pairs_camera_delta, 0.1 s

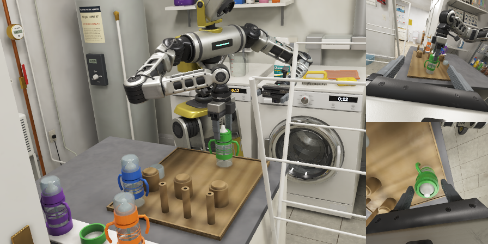R 141 36 1339, 8 93 36, 59 -33 73, 69. L 326 -92 1464, -57 34 -75, -82 -15 55, 110. Base. Camera 655, -8 -93 -36

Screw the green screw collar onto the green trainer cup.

R: position x=+0 y=+0 z=+0 rotation rx=-1.2 ry=-14.4 rz=-5.5 grip=-40 | L: rotation rx=+0.1 ry=+0.0 rz=-0.1 | base forward=+0 left=+0 turn_left=+0.0
